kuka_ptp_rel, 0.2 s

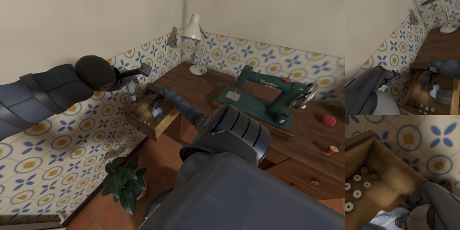R joints 15 36 6 76 42 -61 -15, 559 -487 711, -1 0 -100, 100 0 -1, 0, tips 12 37 125, 21 50 125, 4 52 128, -12 48 122, -28 49 109. L joints 101 -9 -87 89 62 -59 65, 431 -283 1048, 6 -22 -97, -68 70 -20, 96, tips 15 12 123, 21 -106 124, 4 -106 125, -13 -107 122, -28 -104 102. Torso joints 641. Camera 95 -64 1349, 37 -53 -76, -82 -58 0

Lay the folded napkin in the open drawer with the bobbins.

R: PTP_REL {A1 3.56, A2 -1.30, A3 -1.84, A4 -6.21, A5 -0.31, A6 2.76, A7 -2.37}
